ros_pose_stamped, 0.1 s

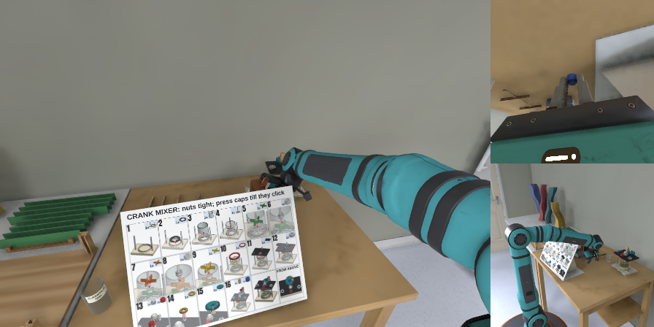R 520 219 869, -12 40 -91, -95 -30 0, 18. Base. Camera -66 252 1393, 88 6 -47, 7 -100 -1
pose: {position: {x: 0.5202, y: 0.2191, z: 0.8694}, orientation: {x: -0.787, y: 0.578, z: 0.173, w: 0.128}}
gripper: {position: 0.0184}
base: {forward: 0.0000, left: 0.0000, turn_left: 0.000}

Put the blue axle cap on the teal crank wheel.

pose: {position: {x: 0.5201, y: 0.2192, z: 0.8765}, orientation: {x: -0.787, y: 0.578, z: 0.173, w: 0.128}}
gripper: {position: 0.0000}
base: {forward: 0.0000, left: -0.0001, turn_left: 0.000}
